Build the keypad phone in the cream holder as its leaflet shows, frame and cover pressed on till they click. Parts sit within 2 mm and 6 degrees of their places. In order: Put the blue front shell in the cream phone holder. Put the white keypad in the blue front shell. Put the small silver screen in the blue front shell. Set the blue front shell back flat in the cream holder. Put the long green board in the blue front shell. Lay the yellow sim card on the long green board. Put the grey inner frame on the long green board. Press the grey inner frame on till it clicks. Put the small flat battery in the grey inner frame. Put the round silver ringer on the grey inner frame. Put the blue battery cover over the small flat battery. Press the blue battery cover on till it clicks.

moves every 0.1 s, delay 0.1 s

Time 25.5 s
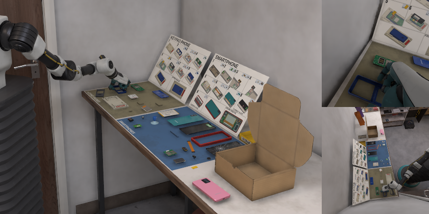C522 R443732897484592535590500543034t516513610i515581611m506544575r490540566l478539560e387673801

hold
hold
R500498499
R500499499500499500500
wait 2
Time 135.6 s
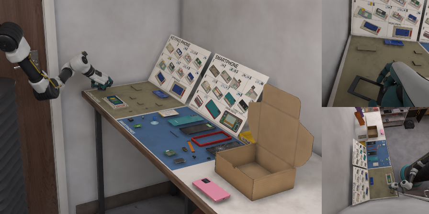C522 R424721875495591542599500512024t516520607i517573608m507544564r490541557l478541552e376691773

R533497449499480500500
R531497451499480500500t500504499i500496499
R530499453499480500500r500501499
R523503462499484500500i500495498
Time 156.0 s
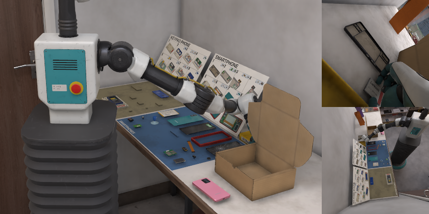C522 R603733709482598487557500418017t517524607i517569607m506544571r490540563l479539557e536661685

Rm500500497r500500497l500500498
Rm500500497r500500497l500500498
R497495499
R497491499m500500497r500501497l500501498
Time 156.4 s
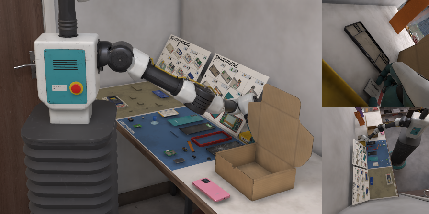C522 R603733709482598487557500418017t517524607i517568608m506544567r490540559l479539553e537661684

R498487501500499499500
R498486503500496499500m500500497
R498485506499494498500
R498485507499493497500m500501498r499501499l500501499
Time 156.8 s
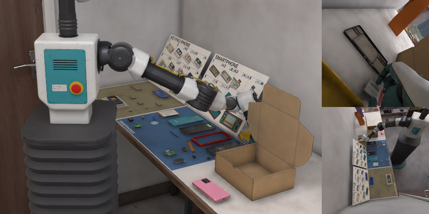C522 R603729710484598486561499420017t517524607i517568608m506544564r490541557l479540552e539656681

R497485508499492496500
R496486509500492495500
R494487511499492494500r500501499l500501499
R493487513498493493500
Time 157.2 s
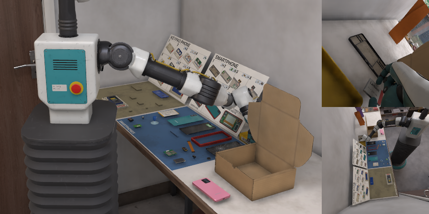C522 R603725714492598484568493427018t517524607i517568608m506545563r490542556l478541551e542650678

R491489514496493491500
R488491514494493489500
R482493513494492487500
R477495510494492484500
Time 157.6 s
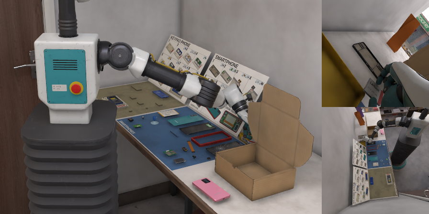C522 R599722719508597478573479435018t517524607i517568608m506545563r490542556l478542551e540655677

R473497504497492482500
R470498498500491481500
R471497494502490482500
R473498491504491484500
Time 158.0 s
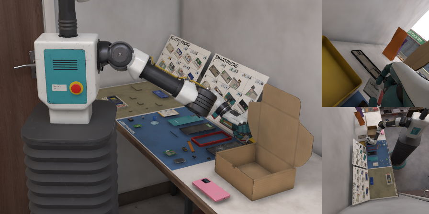C522 R589721719537591480573458446018t517524607i517568608m506545563r490542556l478542551e537659669

R480499492504494489500
R489499496
R497498500500499499500
hold
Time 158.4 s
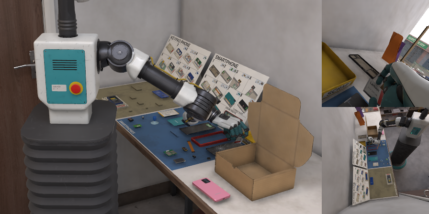C522 R585721717544588484572455447018t517524607i517568608m506545563r490542556l478542551e536659664

hold
hold
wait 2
R500499501
hold
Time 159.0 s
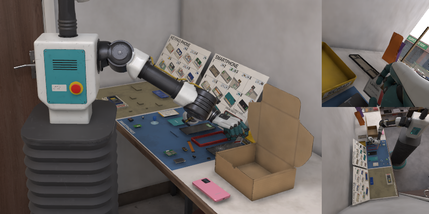C522 R586721718544588484572455448018t517524607i517568608m506545563r490542556l478542551e536659664

hold
hold
B501500501
B506505510
B517514526
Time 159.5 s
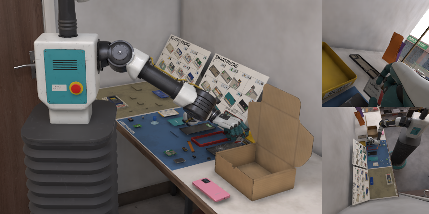C522 R586721718544588484572455448018t517524607i517568608m506545563r490542556l478542551e535659667

B528523544
B536530557
B540534563
B540535563
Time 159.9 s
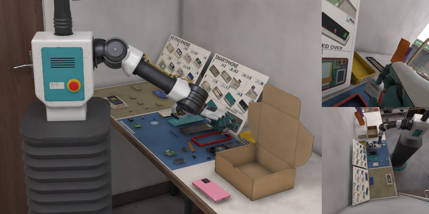C522 R567721753546588491579455458018t517524607i517568608m506545563r490542556l478542551e523660698

B535530556
B526523543
B516514526
hold
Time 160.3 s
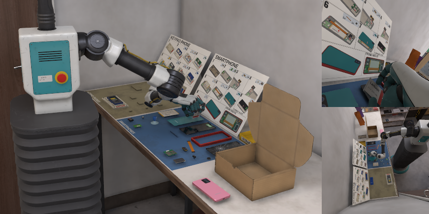C522 R541721788547588497584454470018t517524607i517568608m506545563r490542556l478542551e509659723

hold
hold
hold
hold
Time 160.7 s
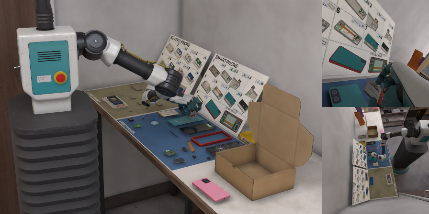C522 R541721788546589498584455471018t517524607i517568608m506545563r490542556l478542551e509659723

hold
hold
hold
hold
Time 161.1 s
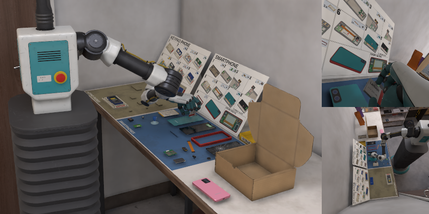C522 R540721788547588498584455471018t517524607i517568608m506545563r490542556l478542551e508659723

R488498506500495501500
R474498513500490503500
R460498520499485504500
R452498525498482505500
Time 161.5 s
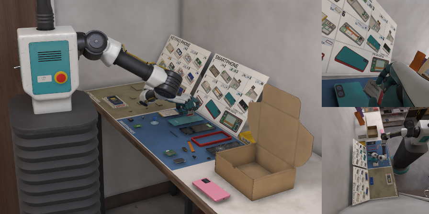C522 R535721791544590501588457478018t517524607i517568608m506545563r490542556l478542551e506664721

R447498529498481506500
R446498532497482507500
R446498534496484507500
R446499535495485507500
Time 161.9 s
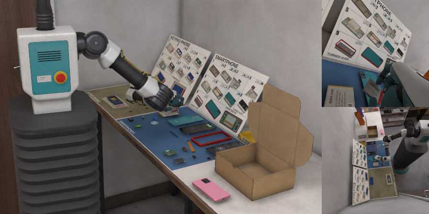C522 R512721804535594507594465504018t517524607i517568608m506545563r490542556l478542551e492680722

R447499535494486507500
R447499536494487507500
R447498537493488507500
R447498536493489506500
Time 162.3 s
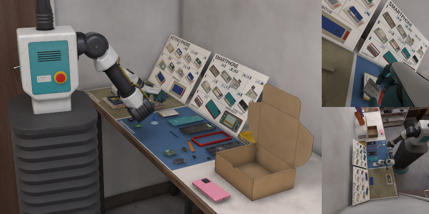C522 R493721816526597505594474521018t517524607i517568608m506545563r490542556l478542551e471694732

R448498536492490506500
R447498536492491505500
R447498537491491505500
R447498537491491505500
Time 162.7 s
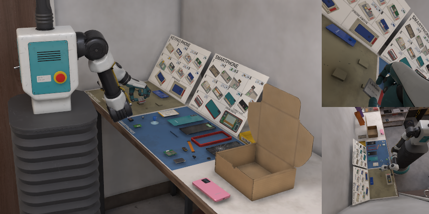C522 R470721831518598495592485537018t517524607i517568608m506545563r490542556l478542551e448696747

R448498536490490504500
R448498535490490503500
R449500533491490503500
R454502531492491503500
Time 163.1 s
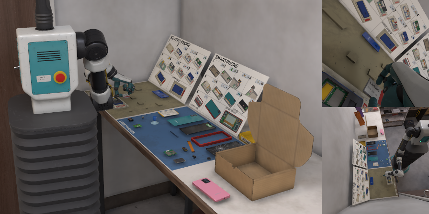C522 R452721843515598485587494549018t517524607i517568608m506545563r490542556l478542551e430690761

R468509520495494502500
R484514509498497501500
R495512501
hold
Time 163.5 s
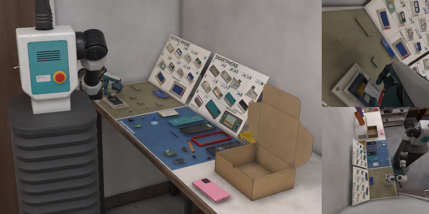C522 R441725850514597479583500555018t517524607i517568608m506545563r490542556l478542551e423685767

hold
hold
hold
hold
R500498498
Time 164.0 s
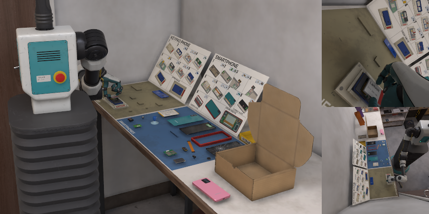C522 R441726850514597480583500555018t517524607i517568608m506545563r490542556l478542551e423685767

hold
hold
hold
R499500499501499497500
R499502500502499495500
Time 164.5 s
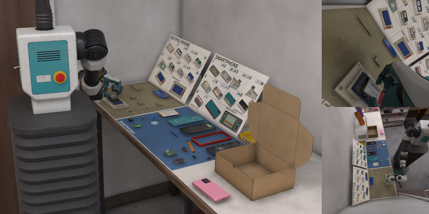C522 R441726850515597480583498555018t517524607i517568608m506545563r490542556l478542551e423685766

R498504499502499495500
R499503499
R498501499
R497500500501500501500
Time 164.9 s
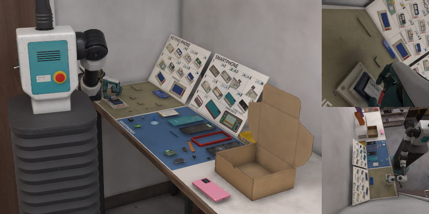C522 R441728850519596482583494556018t517524607i517568608m506545563r490542556l478542551e422686765

R498499500502500504500
R500499499503500508500
R501499498503500508500
R501499498502500507500
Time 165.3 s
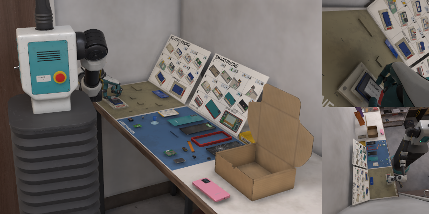C522 R440728851512598485583499556017t517524607i517569608m506545563r490542556l478542551e424687764

hold
hold
hold
Rt499503499i501496499r500501500
Rt500501500i500499500
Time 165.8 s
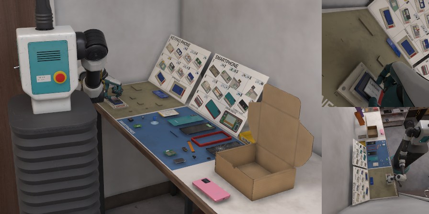C522 R441728851508599485583501556017t517524607i517569608m506545563r490542556l478542551e425688764

Rt500499500i500501500r500499500
Rt500497500i500503500r500499500
hold
Rm500500501
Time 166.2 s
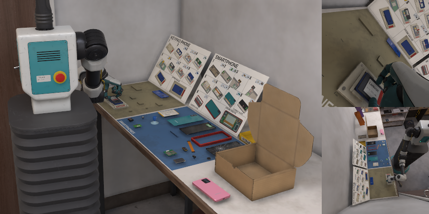C522 R441728851509599485583501556020t517522607i517570608m506545563r490542556l478542551e425687764

R499497498
R500492496504500501500i499501500
R501487494509499502500t500501500m500499503r500499502l500499502
R503487490514499503500m500499505r500499503l500499503
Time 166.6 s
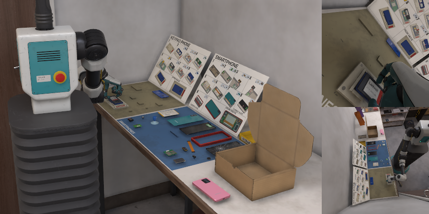C522 R441727850508599488583500556022t517521607i517572608m506545564r490542556l478542551e426690761

R503489488517498504500m500500506r500499508l501498506
R503491487519498504500m500500506l501499503
R503491487520498504500m500500505
R503491487520498504500r500500502l500500502
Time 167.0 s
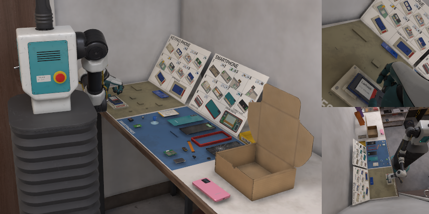C522 R442723847502599511582492557021t517522607i517572608m506544571r490540563l479540556e432697748

R503492487520498504500m500500502r500500502
R503492487520498504500
R503492487519498504500m500500501l500500502
R502492489517498504500
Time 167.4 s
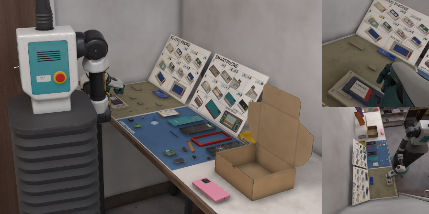C522 R443720843496593537581481556021t517522607i517572608m506544574r490540566l478540558e438701733

R501494491515498503500
R500496494509499502500
Rl501499501
R499498500
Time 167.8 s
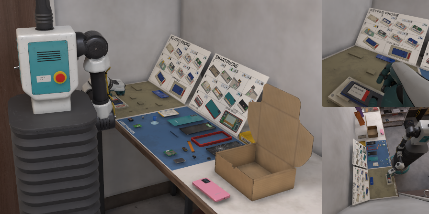C522 R444718841492585552581475554021t517522607i517572608m506544574r490540566l478540559e441702725

hold
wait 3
R499499500
hold
hold
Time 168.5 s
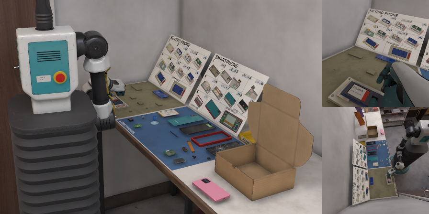C522 R443718841492585551581475554020t517522607i517572608m506544574r490540566l479539560e441702726

hold
B499501497
B494504488
B487508475
R499497497 B481512461
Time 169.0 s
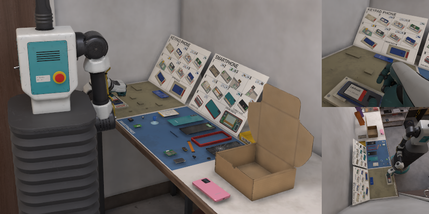C522 R448719837494586551583476551020t517522607i517572608m506544574r490540566l479539560e441702721

B476516449
B471520439
B467523430
B465524426
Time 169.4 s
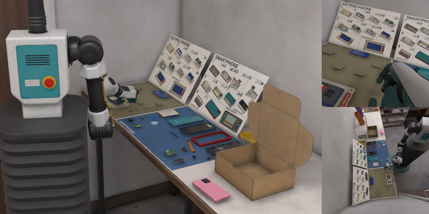C522 R469718807504585552591475533020t517522607i517572608m506544574r490540566l479539560e440702699

B464525423
B464525424
B465524426
B468522431
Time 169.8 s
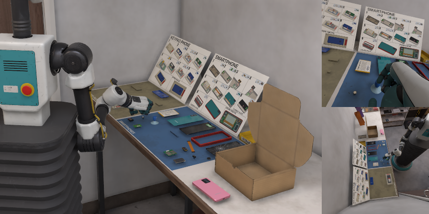C522 R483718774514585550596475515020t517522607i517572608m506544574r490540566l479539560e432702671

B472519440
B476516451
R501500503500500500500 B481512462
B488508475
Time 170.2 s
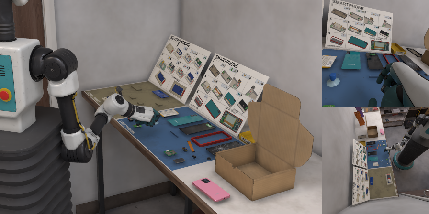C522 R490718748522585548597475500020t517522607i517572608m506544574r490540566l479539560e424702653

B495503489
hold
R500500502
hold
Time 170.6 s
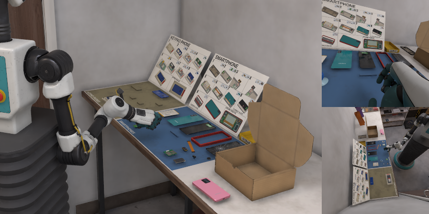C522 R491719745522585547597476498020t517522607i517572608m506544574r490540566l479539560e423702651

hold
hold
hold
hold
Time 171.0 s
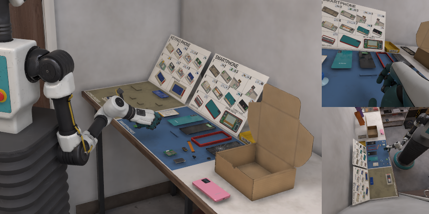C522 R491718745523585547597475498020t517522607i517572608m506544574r490540566l479539560e423702651

hold
R507499492500503500500t501505500i501495500
R515499483501505500500
R525500471501509500500i501495500
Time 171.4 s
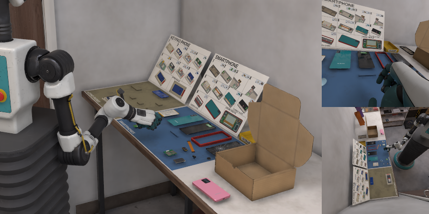C522 R494718742524585547597476495016t517525607i517568608m506544574r490540566l479539560e426702649

R531501464501511501500i500496500
R535500460501512501500
R536500459501513500500t500501500
R536500459501513500500t499499499i500498499
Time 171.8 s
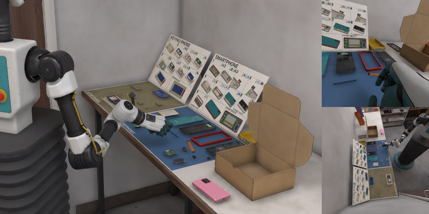C522 R507719727530584545595477480012t518528607i517565608m506544574r490540566l479539560e439698637

R537501459501513500500t500504498i501494498m500500498r500500498l500500498
R537500459501513500500t500501499i501498499m499500500r499500500l500500499
R536501459501513500500t501505499i501496499m500500498r500500498l500501498
R536500460501513500500t500500501i499503501m500500501r500500501l500500501
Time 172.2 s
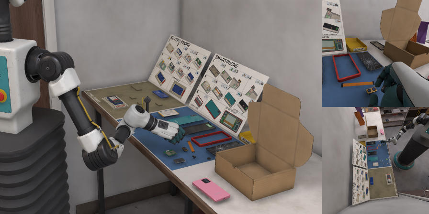C522 R524720709538584540590478461007t518531605i519561607m506544573r490540565l479539558e453690626

R537501459501513500500i499503501
R536500461501513500500
R533500463501512500500m500500501
R526499471500510500500
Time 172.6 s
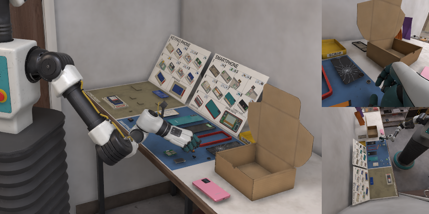C522 R537721696543583535583479448009t518530606i518564608m506544574r490540566l479539559e466677617

R518499480500507500500
R509499489
hold
hold
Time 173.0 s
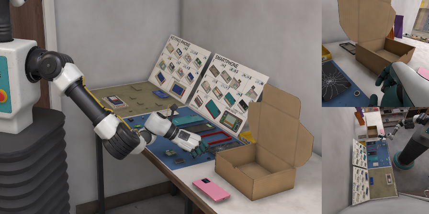C522 R543721690545583533580479443009t518530606i518564608m506543574r490540566l479539559e470672615

hold
R505504506499500505500
R512509511498499509500
R518514515497498513500
R519516516496498515500
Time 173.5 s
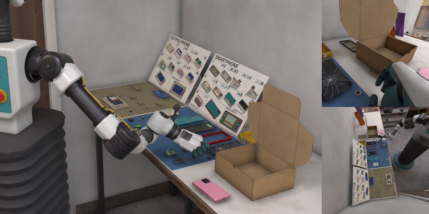C522 R545724692538587532581485444009t518530606i518564608m506543574r490540566l479539559e470675621

R518516516496498516500
R516516515497498514500
R510514510498499509500
R503512505
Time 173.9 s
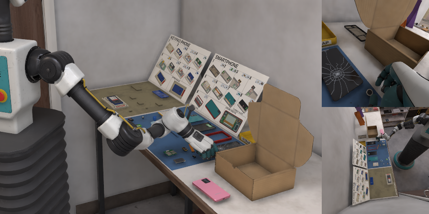C522 R552732698518594528585499447009t518530606i518564608m506543574r490540566l479539559e471679635

R499506501
hold
hold
hold
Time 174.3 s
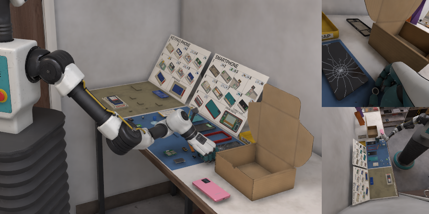C522 R552734699518594528584500447009t518530606i518564608m506543574r490540566l479539559e470680636

hold
R499498499
hold
R500498499
hold
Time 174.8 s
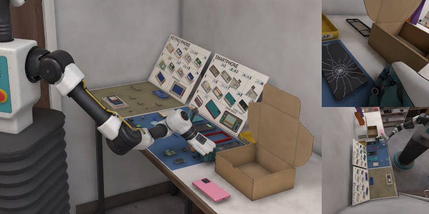C522 R552734698518594528584499447009t518530606i518564608m506543574r490540566l479539559e470680636

hold
hold
Rt500505500i501495500
hold
hold
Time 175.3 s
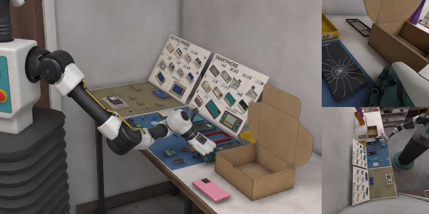C522 R552734698518594528584499446004t518533606i518561608m506543574r490540566l479539559e470680636

Ri500495500
Rt500498499i500499499
Rt500500498i500497498m500500498r500500499l500500499
Rt501502498i501497498m500500497r500500497l501500497
